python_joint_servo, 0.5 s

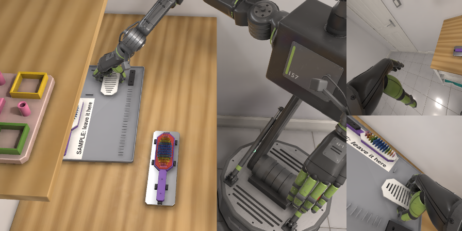R joints 71 94 -90 99 51 -53 71, 399 -601 11, 0 0 -100, 67 -75 0, 39, tips 15 10 115, 15 83 115, 6 44 74, -10 40 66, -21 39 59. L joints 117 49 -76 105 85 -98 56, 463 200 352, 0 0 -100, -100 0 0, 96, tips 15 12 123, 21 -106 124, 4 -106 125, -13 -107 122, -28 -104 102. Torso joints 343. Base. Camera 938 278 1087, -43 -44 -79, -70 71 -1
right.servo_j([1.243, 1.638, -1.572, 1.719, 0.896, -0.925, 1.245])
right.gripper.move(0.039)
right.move_thumb(0.015, 0.010, 0.115)
right.move_index(0.015, 0.083, 0.115)
right.move_middle(0.006, 0.044, 0.074)
right.move_ring(-0.010, 0.040, 0.066)
right.move_little(-0.021, 0.039, 0.059)
left.servo_j([2.045, 0.848, -1.329, 1.839, 1.492, -1.709, 0.972])
left.gripper.move(0.096)
left.move_thumb(0.015, 0.012, 0.123)
left.move_index(0.021, -0.106, 0.124)
left.move_middle(0.004, -0.106, 0.125)
left.move_ring(-0.013, -0.107, 0.122)
left.move_little(-0.028, -0.104, 0.102)
torso.move(0.343)
base.move(0.000, 0.000, 0.000)

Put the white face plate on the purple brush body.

right.servo_j([1.242, 1.638, -1.575, 1.721, 0.886, -0.921, 1.253])
right.gripper.move(0.023)
right.move_thumb(0.015, 0.018, 0.116)
right.move_index(0.016, 0.074, 0.114)
right.move_middle(0.006, 0.044, 0.072)
right.move_ring(-0.010, 0.041, 0.064)
right.move_little(-0.021, 0.039, 0.057)
